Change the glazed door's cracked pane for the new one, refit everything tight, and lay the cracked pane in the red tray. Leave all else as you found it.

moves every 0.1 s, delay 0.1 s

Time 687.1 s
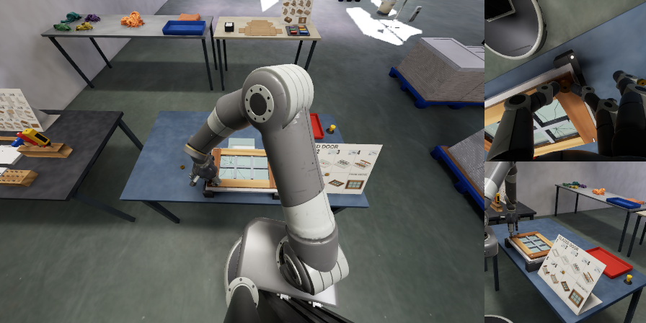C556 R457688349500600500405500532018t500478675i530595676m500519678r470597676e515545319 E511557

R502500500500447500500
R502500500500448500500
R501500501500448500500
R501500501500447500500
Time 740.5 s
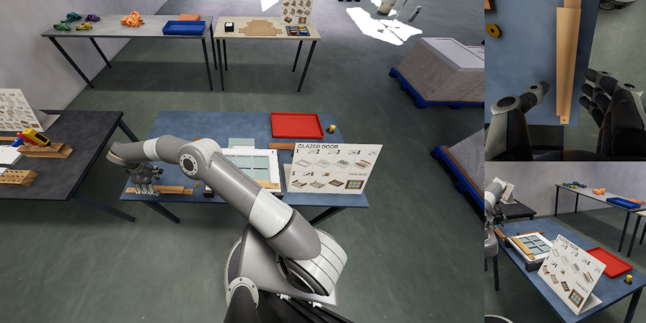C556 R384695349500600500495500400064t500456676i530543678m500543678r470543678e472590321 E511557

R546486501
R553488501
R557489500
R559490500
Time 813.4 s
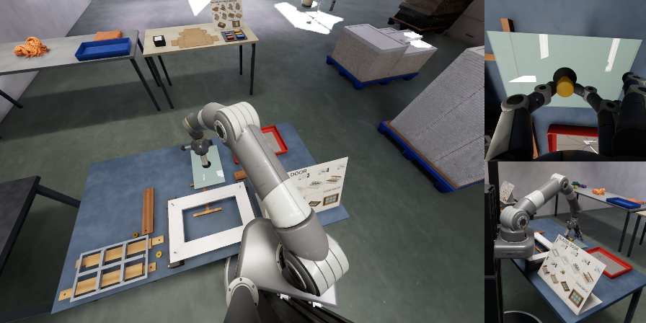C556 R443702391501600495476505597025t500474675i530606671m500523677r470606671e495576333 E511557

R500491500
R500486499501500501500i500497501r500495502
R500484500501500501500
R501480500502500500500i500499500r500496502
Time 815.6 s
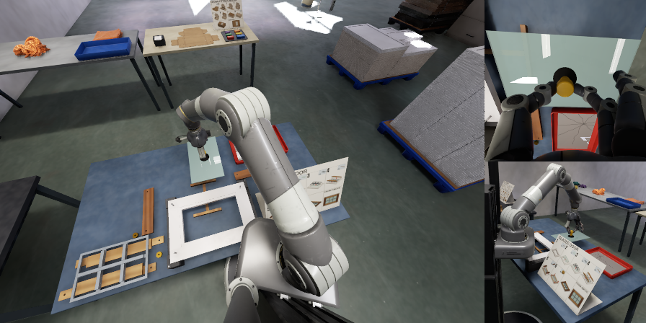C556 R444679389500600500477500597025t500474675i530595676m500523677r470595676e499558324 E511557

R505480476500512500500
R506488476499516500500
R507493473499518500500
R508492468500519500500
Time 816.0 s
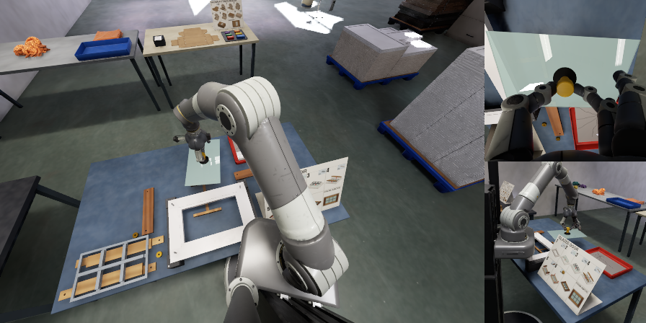C556 R447673377499600500500500600025t500474675i530595676m500523677r470595676e501549315 E511557

R508491464500518500500
R508491464499518500500
R508492465499518499500
R509492465499518499500
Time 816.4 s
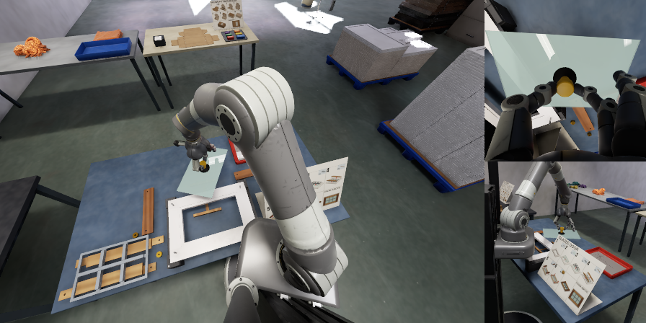C556 R450671362500600500529500596025t500474675i530595676m500523677r470595676e502540304 E511557

R508491464500518500500
R509491464500518500500
R508492465499518500500
R508492465499518500500
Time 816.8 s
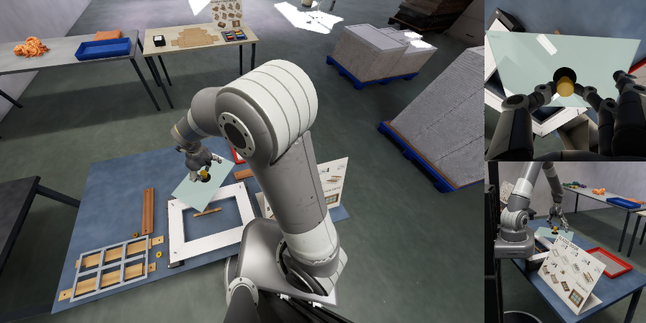C556 R453668346499600501555500583025t500474675i530595676m500523677r470595676e506533293 E511557

R508492465499518499500
R509491464499518499500
R508491465500518500500
R508492465500518500500
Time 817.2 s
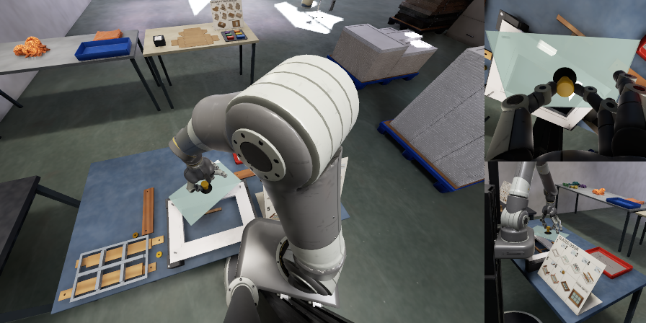C556 R456665330499600501577500564025t500474675i530595676m500523677r470595676e510527282 E511557

R509492465499518500500
R508492465499518500500
R508492466500518499500
R507495469500518499500
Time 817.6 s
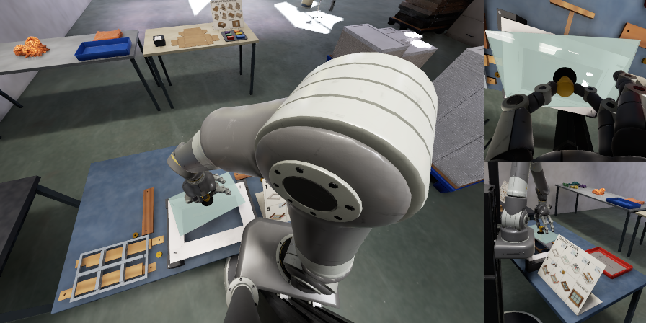C556 R460662314500600501592500540025t500474675i530595676m500523677r470595676e517523273 E511557

R506507474499514500500
R504519481499509500500
R502524490
R501522497
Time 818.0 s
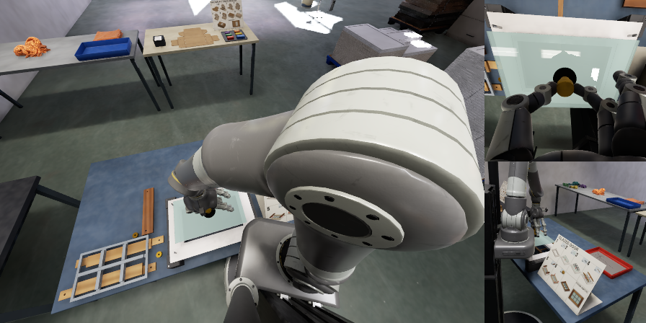C556 R462669305500600500597500525025t500474675i530595676m500523677r470595676e515524272 E511557

R501512500
hold
R500498500
hold
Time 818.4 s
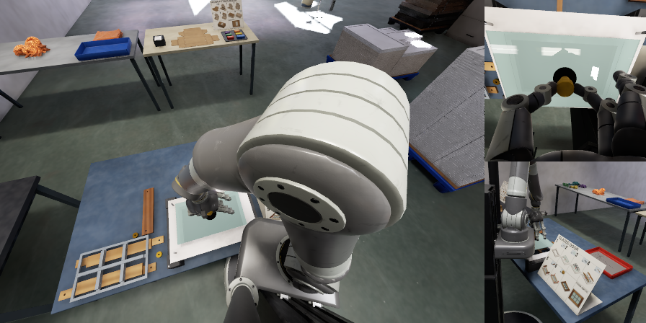C556 R462673306500600500597500526025t500474675i530595676m500523677r470595676e512525274 E511557

hold
hold
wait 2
R499498500
hold
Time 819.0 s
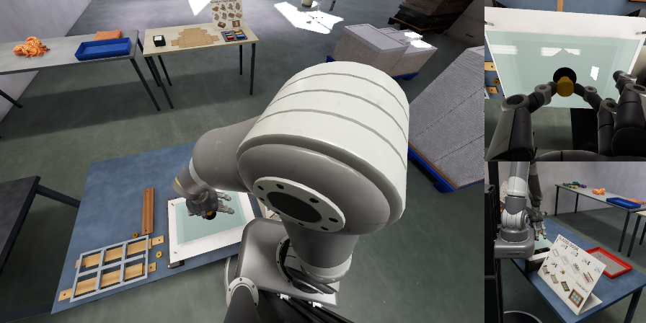C556 R461673306500600500597500526025t500474675i530595676m500523677r470595676e512525274 E511557

hold
hold
R500505499502500501500
R500511498503501502500
R500513498503501502500
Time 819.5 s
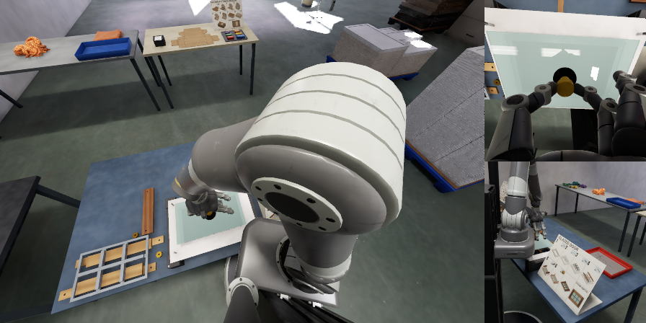C556 R461675305499600502597500526025t500474675i530595676m500523677r470595676e510525274 E511557

R500513499502500502500
R500511500
R501509500
R501506499501500500500
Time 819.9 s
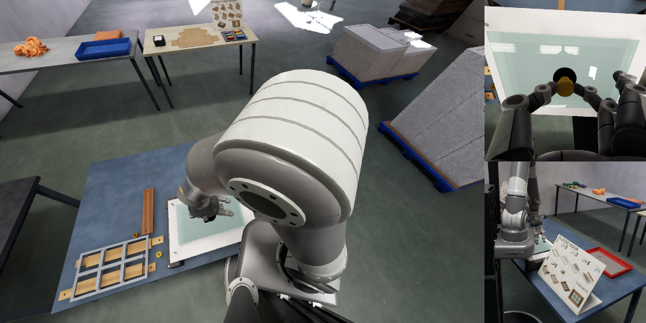C556 R461681305497600504597502525025t500474675i530595676m500523677r470595676e505527276 E511557

R501502499
R501501500
R501501500
R502501499
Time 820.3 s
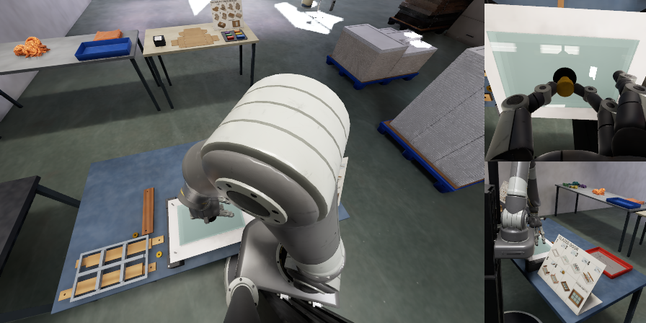C556 R461683305497600505597501525025t500474675i530595676m500523677r470595676e504528276 E511557

R505499497
R506498497
R505499497
R504501498499500499500
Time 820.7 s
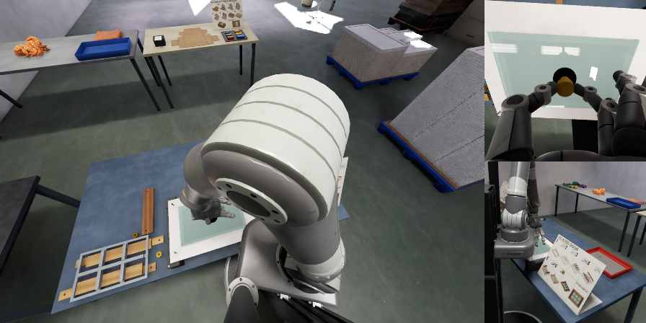C556 R462684304497600505597502525025t500474675i530595676m500523677r470595676e505528275 E511557

R503501499499500498500
R503502499499500498500
R503502499499500498500
R503501500499501498500
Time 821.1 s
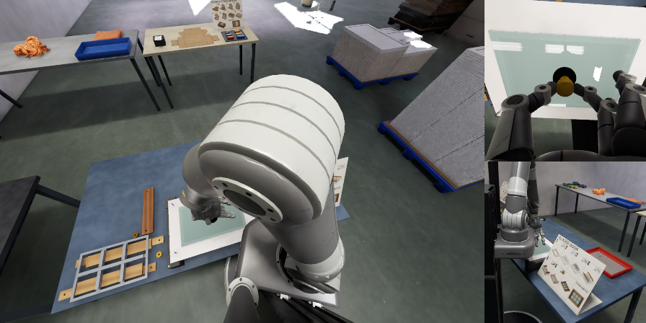C556 R462685304498600504597500526025t500474675i530595676m500523677r470595676e503529276 E511557

R502501500499501498500
R501502500499500498500
R500501501
hold
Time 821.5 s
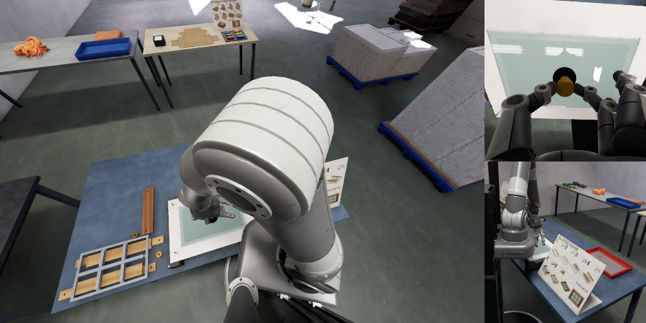C556 R462685304500600503597499525025t500474675i530595676m500523677r470595676e502529277 E511557

hold
R497502499502500493500
R493503498503500487500
R491503497504501485500t500531487i500499500m500452472
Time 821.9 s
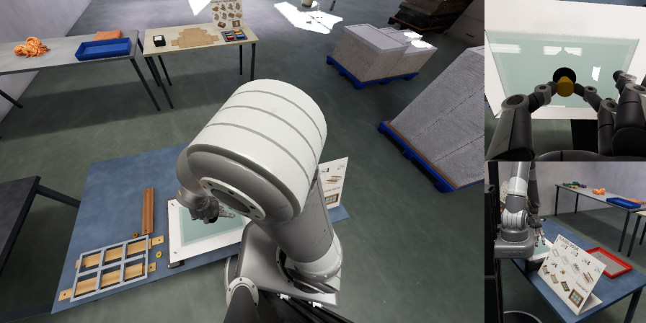C556 R461685304507600504596492525025t500475674i530595676m500524678r470595676e496531275 E511557

R490503497505501484500
R490504497505500484500t500527489m500449470
R490504497505500484500
R489504497505500484500t500521491m500445467
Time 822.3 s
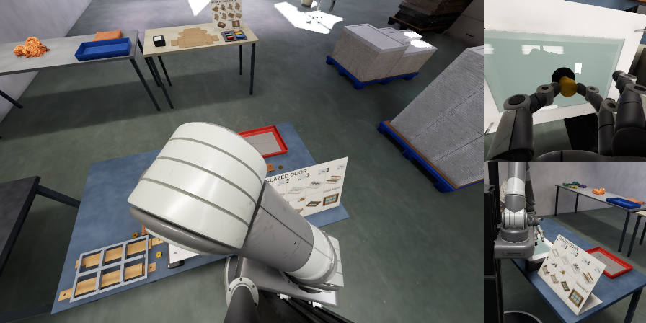C556 R458686304529595509592469523025t500482672i530594676m500530680r470595676e483539270 E511557

R489502496505500485500
R491498497503500490500t500517494
R494493498
R499489499
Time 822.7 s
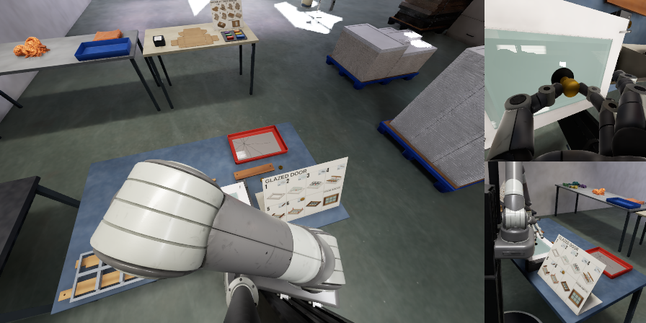C556 R456685303544589513586454521025t500481673i530594676m500529679r470595676e477544267 E511557

R502485500500500500500t500524489m500445466
R504482501498500506500t500530487m500450470
R507483501496500513500
R511482503495500517500t500532485m500453471
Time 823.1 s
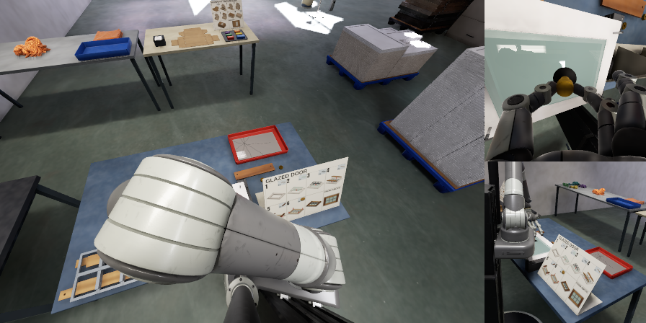C556 R457678303539591512589460522025t500474676i530594676m500522677r470595676e487536267 E511557

R512482503494500519500
R511483503494500519500
R510484503494500517500
R507488502495500513500
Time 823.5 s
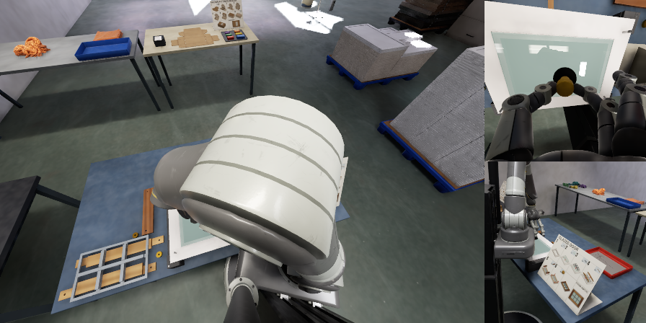C556 R460671304511599504596488525025t500474676i530594676m500523677r470595676e509525270 E511557

R504493502497500508500
R502497501498500504500
hold
hold
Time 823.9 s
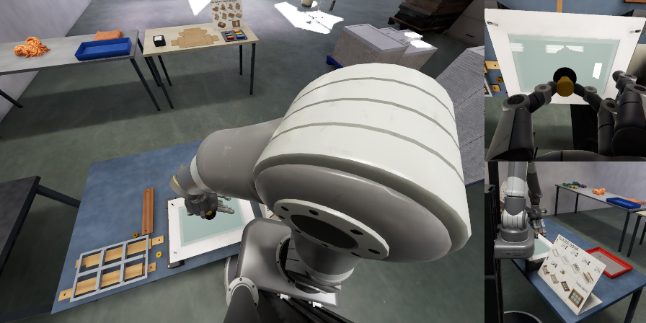C556 R462668305499600500597501525025t500474676i530594676m500523677r470595676e515523270 E511557

hold
R504491503
R509484509500499500500
R521490522500493500500
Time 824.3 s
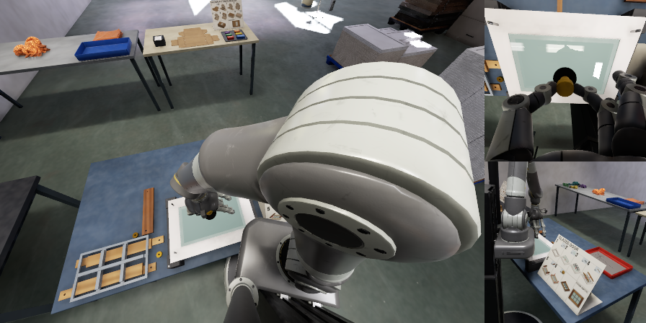C556 R463666306500600500597500525025t500474676i530594676m500523677r470595676e519522269 E511557

R531501534500488500500
R536507541500486500500
R540508543500486499500
R541507544501487499500
